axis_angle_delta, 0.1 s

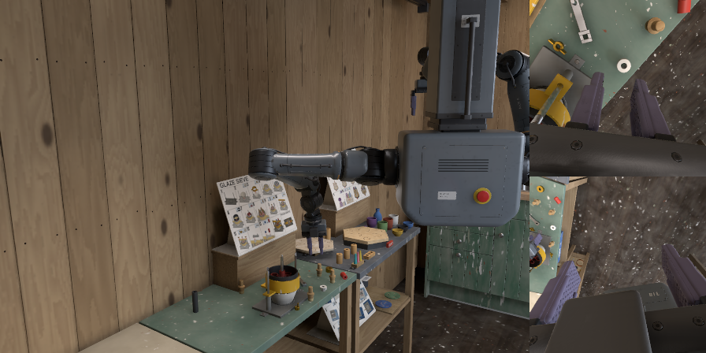R 392 5 693, 0 0 -100, 0 -100 0, 94. L 282 426 164, 13 -7 -99, 2 -100 8, 32. Base. Camera -1389 366 774, 97 15 -18, 15 -99 -2

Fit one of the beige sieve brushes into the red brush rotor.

right position: 0.0 0.0 0.0; rotation: 0.98 -0.07 -0.19 0.1
left position: 3.1 -2.8 -3.3; rotation: 0.13 0.49 0.86 7.5
base: 0.0 0.0 0.0
